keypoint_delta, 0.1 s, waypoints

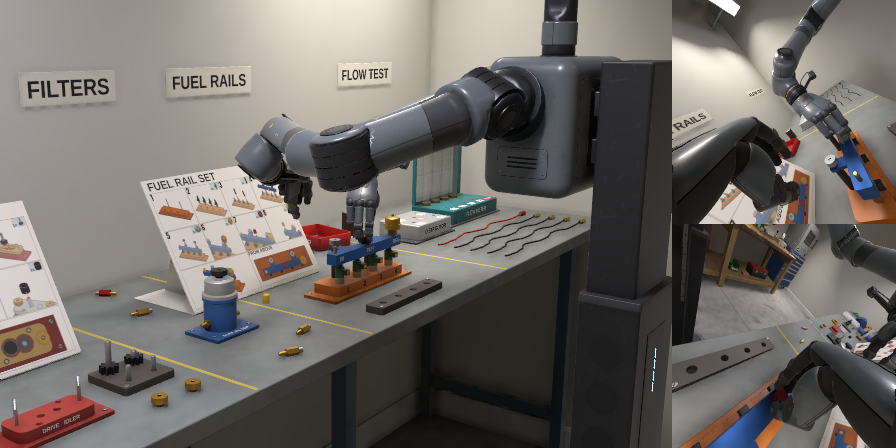R 71 420 1825, 0 100 0, -22 0 -98, 17, tips 17 28 123, 24 58 126, 6 65 125, -13 40 67. L -79 337 1741, 14 89 44, -28 46 -84, 33, tips 17 -22 123, 26 -71 125, 6 -71 125, -13 -40 67. Base. Camera 544, 0 21 98, 100 0 0

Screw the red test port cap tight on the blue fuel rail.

R500500501495501483502501517t503525491i499490494m500489495r500500498 L500500500498502496501498504t501500501i500500500m500500500r500500498 B500500500
